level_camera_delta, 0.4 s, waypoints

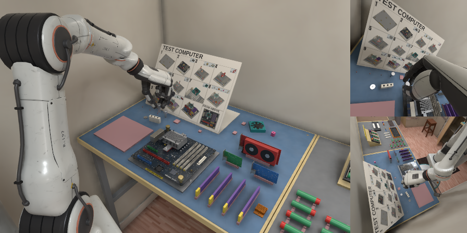R -90 546 911, 0 100 1, 91 0 42, 9, tips 22 51 176, 34 81 178, 8 82 178, -14 61 80, -31 60 72. Base. Camera 667, -2 56 83, 100 4 0

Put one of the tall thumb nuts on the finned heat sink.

R515500406499486501491t502519494i498491497m500490495r500500500l501500500
